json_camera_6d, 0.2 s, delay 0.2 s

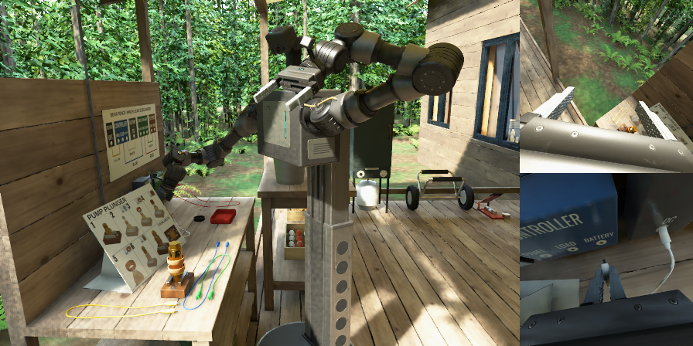R -492 169 1731, -52 82 23, 8 -22 97, 11. L 34 -173 890, -71 61 -35, -62 -30 73, 110. Base. Camera 1471, -3 -97 -23
{"right": {"position": [-0.492, 0.169, 1.731], "rotation": [-0.853, -0.519, -0.048, 0.081, -0.223, 0.971], "gripper": 0.011}, "left": {"position": [0.034, -0.173, 0.890], "rotation": [-0.342, -0.730, -0.591, -0.617, -0.301, 0.728], "gripper": 0.110}, "base": [0.000, 0.000, 0.000]}

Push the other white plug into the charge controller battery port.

{"right": {"position": [-0.520, 0.175, 1.736], "rotation": [-0.852, -0.520, -0.052, 0.082, -0.231, 0.970], "gripper": 0.000}, "left": {"position": [0.034, -0.173, 0.890], "rotation": [-0.342, -0.730, -0.591, -0.617, -0.301, 0.728], "gripper": 0.110}, "base": [0.000, 0.000, 0.000]}
